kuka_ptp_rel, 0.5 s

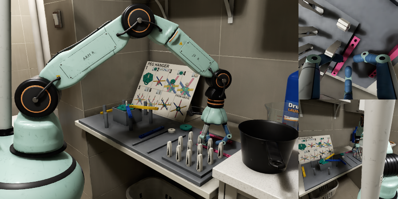R joints 30 43 81 3 53 -31, 471 -292 41, -7 1 -100, 100 -2 -7, 27, tips 0 -22 133, 19 11 133, -18 11 132. Torso joints 257. Base. Camera -288 -783 479, 65 71 -28, 73 -68 -2

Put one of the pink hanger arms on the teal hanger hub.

PTP_REL {A1 -0.12, A2 1.37, A3 0.34, A4 0.07, A5 -1.71, A6 0.00}
GRIP(27.7)
